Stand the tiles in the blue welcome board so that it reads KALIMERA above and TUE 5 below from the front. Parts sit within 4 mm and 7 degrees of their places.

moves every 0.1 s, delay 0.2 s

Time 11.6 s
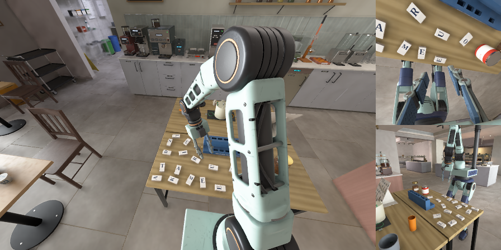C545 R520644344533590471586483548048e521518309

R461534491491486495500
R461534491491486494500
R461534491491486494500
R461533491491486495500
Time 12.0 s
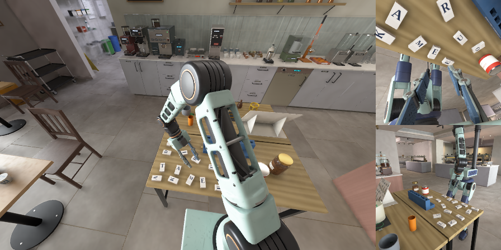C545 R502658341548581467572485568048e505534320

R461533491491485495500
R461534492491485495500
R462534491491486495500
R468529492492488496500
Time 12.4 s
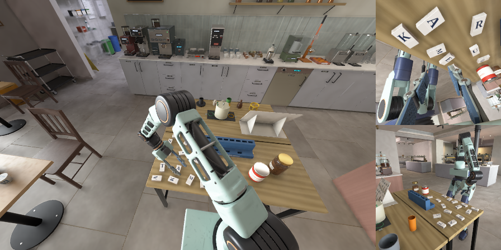C545 R485673337562571468554491584048e486556325

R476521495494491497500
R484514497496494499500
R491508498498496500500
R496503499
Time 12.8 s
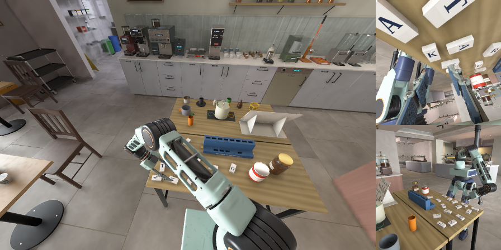C545 R471686334573562471538499593048e473580321

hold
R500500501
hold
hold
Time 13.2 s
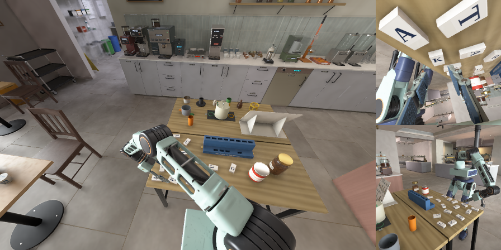C545 R468688333574562473534500594048e471584320

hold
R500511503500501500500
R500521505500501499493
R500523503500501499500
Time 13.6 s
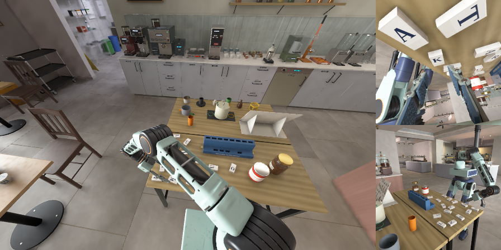C545 R468688333574562473534500594048e471583320

R500517501501500500493
R500510500
R500505500500500500500
hold
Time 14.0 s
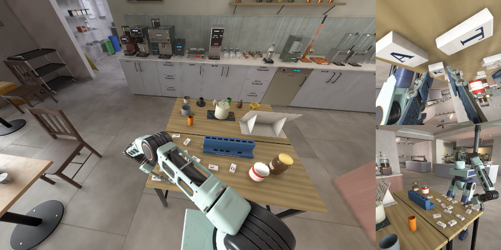C545 R468696335574561472536500593039e470593319

hold
R500499500500500501486
hold
hold
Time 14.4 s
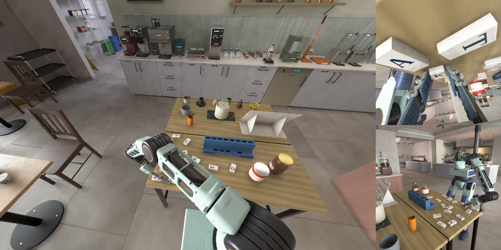C545 R468697335574561472536500593039e470595319

hold
hold
hold
R500500500500500500490
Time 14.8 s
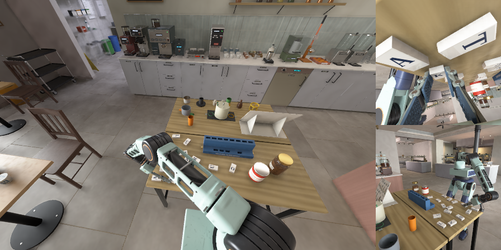C545 R468697335573562472536500593031e471594319

hold
hold
hold
hold
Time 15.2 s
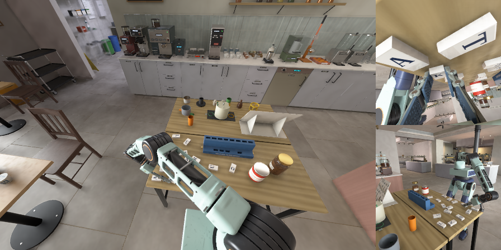C545 R468697335573562472536500593031e471594319

R500490500
R501481501501501500500
R506477507504504502500
R513477513506507504500
R519477518508510506500
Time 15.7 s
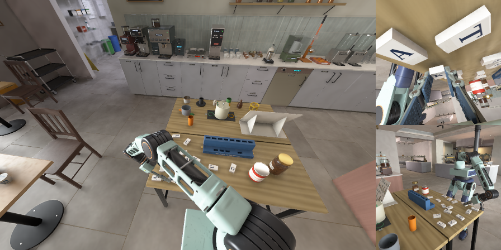C545 R468693335573562472536499593031e471589320

R522478520510511507500
R523481520511512507500
R523485521512512507500
R523487522511512507500
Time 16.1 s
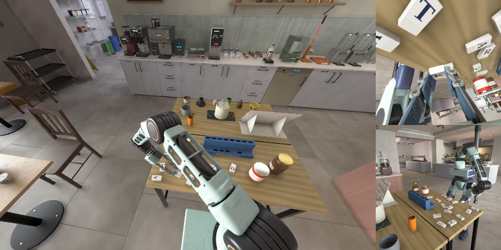C545 R476684342564572471548492587031e480570325

R523487522511512508500
R523488522511512508500
R524488521511512507500
R523488521511512507500e529473499
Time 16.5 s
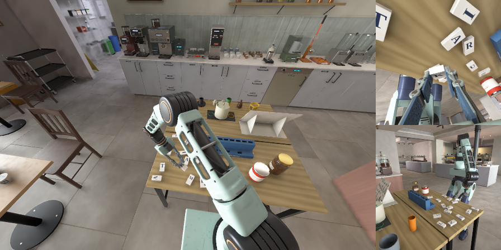C545 R486678351549583475565484574031e492554327

R523487522512512507500
R523487522512512507500
R523488521511512507500
R523488522511512508500
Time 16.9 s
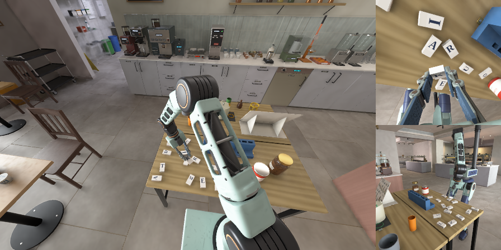C545 R497673361536592482579480558031e505541326

R523488522511511508500
R523488522511511507500
R523487522512512507500
R523487522512512508500
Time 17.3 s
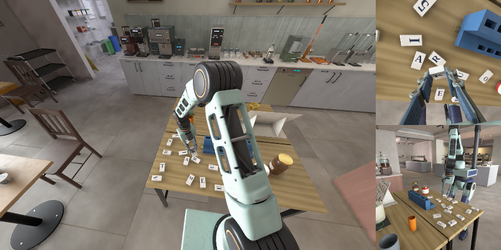C545 R507667370522597494590482539031e515532323

R523487522511512508500
R523488522511512507500
R523488522511512507500
R523488521512512507500
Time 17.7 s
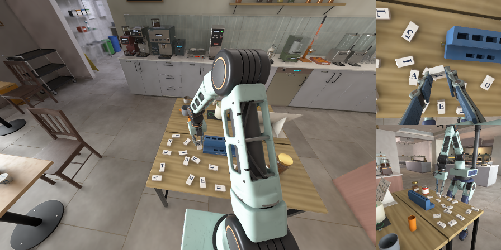C545 R518662380511599508597488519031e525526319

R523490522512512508500
R523495522511511508500
R523500521511511507500
R519505518510510506500
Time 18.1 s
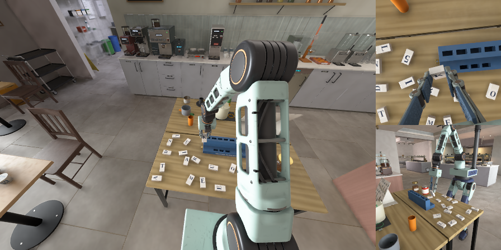C545 R528657389503597525600498499031e534522316

R515507513507508505500
R510506509505505503500
R506503506503503502500
R502502502
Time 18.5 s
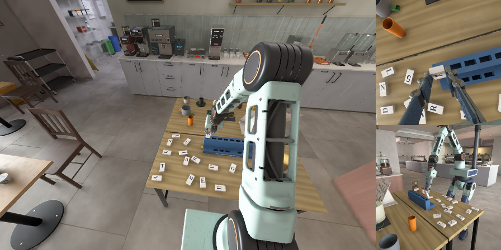C545 R537659397498593538598508485031e541524317

hold
hold
hold
R501505501501500500500
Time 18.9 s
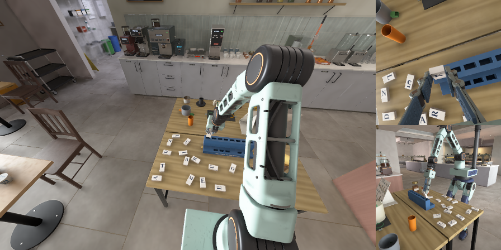C545 R538660398498591540598510482031e543525318

R501510502
R501510502
R500506501
R500502500501499500500
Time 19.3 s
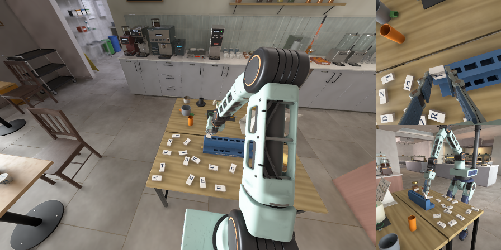C545 R539662399498591541598511482031e542526319

R500501500502499499500
R500503498506500498500
R498504495509500497500
R497505494511500495500
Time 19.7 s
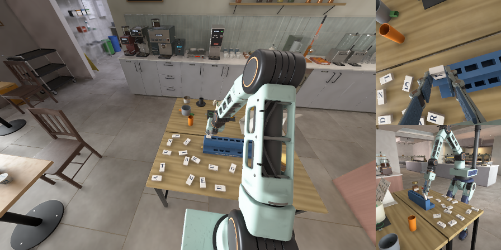C545 R539664399498590543598510484031e542527321

R497507493511500495500
R497509494510500495500
R499509495508500496500
R500506497
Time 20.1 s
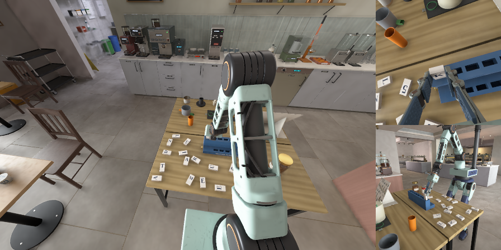C545 R538666396504581558599506485031e530528322

hold
hold
R501501500500500500510
R501501500500500500505
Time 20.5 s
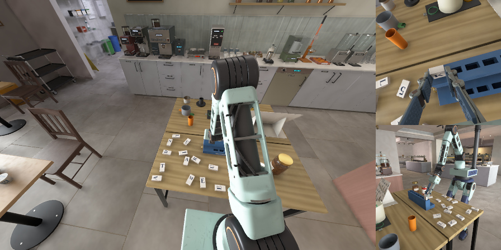C545 R537668396505578562599504486031e523531324

hold
R499500500
R499499500
R500494498
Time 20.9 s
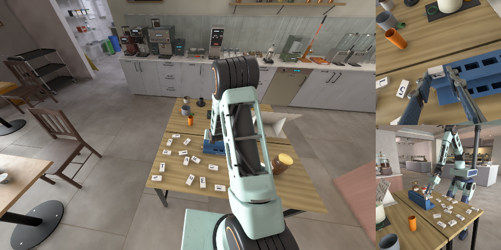C545 R537669396505578562599505486036e524531324

R500487496
R500476493
R498471491499499499511
R487483487496494496500
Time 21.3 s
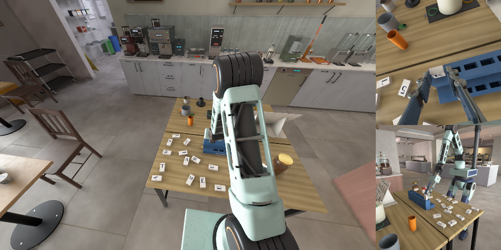C545 R537665394505578562599504486036e524529322

R474502483492489493500
R468511481490487491500
R469511481490487490500
R468510481490486491500
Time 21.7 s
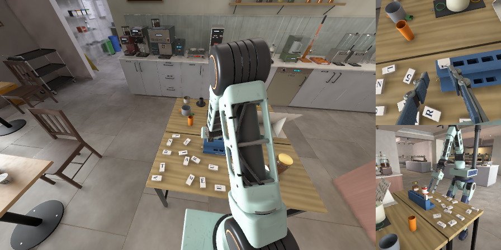C545 R529660388504583556600497497047e520522314

R468510481489486491500
R469510480489486491500
R469510481490487491500
R470510481490487491500
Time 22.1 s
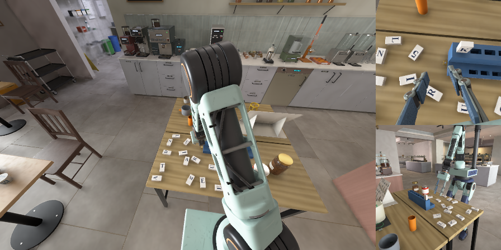C545 R515664380506590543597484520047e507523310

R468511481490486491500
R469510480490486491500
R469510480490487491500
R469510481490486491500
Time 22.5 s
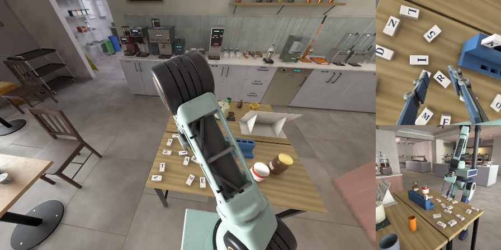C545 R501669371511594531587476542047e495526307

R469510481490486491500
R469510481490487491500
R469510481490487491500
R469510481490486491500
